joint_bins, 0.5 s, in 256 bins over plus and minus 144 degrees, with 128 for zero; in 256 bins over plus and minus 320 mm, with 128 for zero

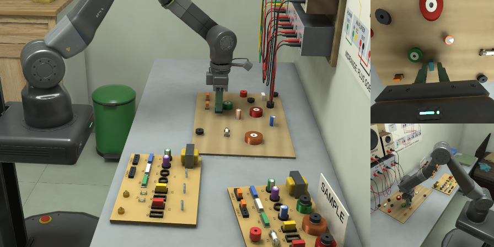R joints -24 51 80 0 49 22, 580 163 37, -1 0 -100, 5 -100 0, 26. Torso joints 405. Base. Camera 565 -1333 735, -6 89 -46, 100 7 1

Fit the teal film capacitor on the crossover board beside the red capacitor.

128 129 128 128 127 128 18 128 128 128 128
